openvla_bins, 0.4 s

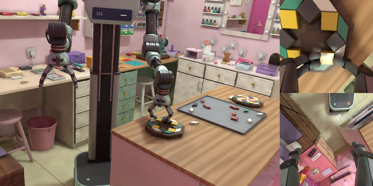R -359 -38 1192, -8 94 33, 97 0 24, 126, tips 0 -75 146, 12 74 147, -12 74 147. L 105 142 1426, -8 94 33, -95 -17 25, 27, tips 0 23 130, 12 -20 131, -12 -20 131. Base. Camera 629, 8 -94 -33

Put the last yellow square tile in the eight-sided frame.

128 128 128 128 128 128 255 128 128 128 128 128 128 128 128 128 128 129 129 128 128 128 24 128 132 130 128 124 130 128 124 130 128 128 128
